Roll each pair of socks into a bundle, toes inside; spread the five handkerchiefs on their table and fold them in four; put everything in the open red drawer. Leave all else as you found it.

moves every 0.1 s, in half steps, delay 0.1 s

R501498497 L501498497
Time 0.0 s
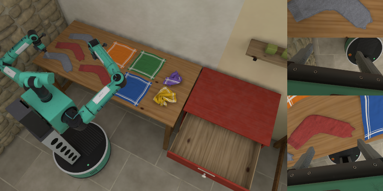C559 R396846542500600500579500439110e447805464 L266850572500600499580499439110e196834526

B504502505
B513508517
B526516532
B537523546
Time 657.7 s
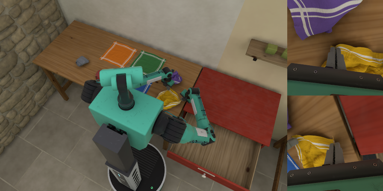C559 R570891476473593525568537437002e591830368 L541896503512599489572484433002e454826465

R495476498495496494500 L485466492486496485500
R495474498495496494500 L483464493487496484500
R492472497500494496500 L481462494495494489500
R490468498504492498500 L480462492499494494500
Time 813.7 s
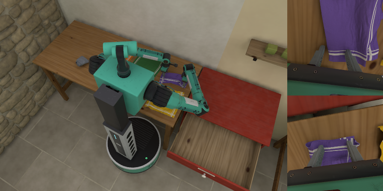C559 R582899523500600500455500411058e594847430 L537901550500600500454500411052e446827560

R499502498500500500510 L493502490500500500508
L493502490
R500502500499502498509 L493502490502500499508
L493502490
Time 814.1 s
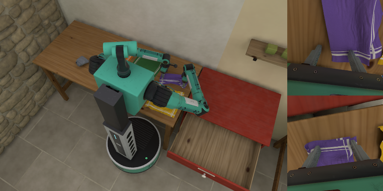C559 R582899523500600501455501411076e594847430 L536901548500600500454500411068e445828560

R497502499500500500510 L493502490500500500508
L493502490
R499502498498500501509 L493502490500500500508
L493502490
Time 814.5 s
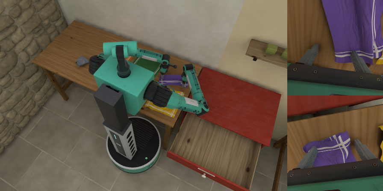C559 R582899523501600501454501411094e593847430 L535901547500600500454500411084e445828560

L494502492
R500502500 L493502495
hold
hold
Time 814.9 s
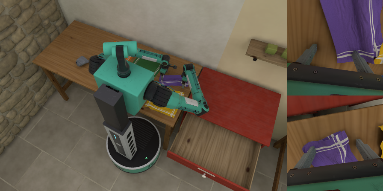C559 R582899523500600501455501411103e593847430 L535901545500600500454500411091e445829560

hold
R501484497 L496484500e499488507
R501466497 L496466500e497480513
R499454498 L496456500e497478513
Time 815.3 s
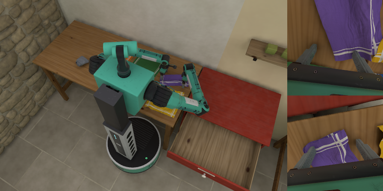C559 R582898523500600500455500411103e594847430 L534900545500600500454500411092e444828561

R497452499 L496456500502500499500
R497454499 L496456500
R496460500 L496460500
R497474499 L497474499
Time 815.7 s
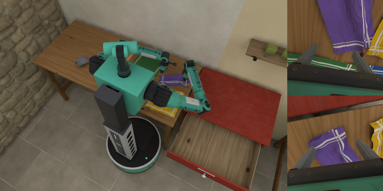C559 R582888523500600500454500411103e596844431 L534890545500600501454501411092e443823564

hold
L497498499
hold
R498496501500500500493 L497500499500500500485
R498492501 L499510494
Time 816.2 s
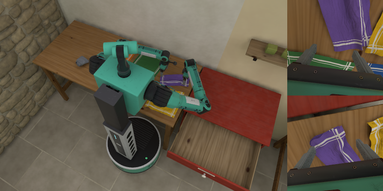C559 R582885523500600500454500411103e596843431 L534888545500600501454501411092e443822564

R497486504502500499492 L501520488500500500469
R497482504 L500524487
R497482504500500500493 L500522487500500500484
R497484504 L500522487
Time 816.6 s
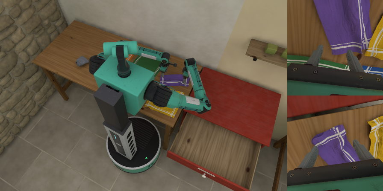C559 R582883523500600500454501411089e596843432 L534892543500600501454500411061e444824563

R497484504500500500493 L500524487499500498484
R497484504 L500524487
R497482504499500498492 L500522487500500500485
R497482504 L502522486
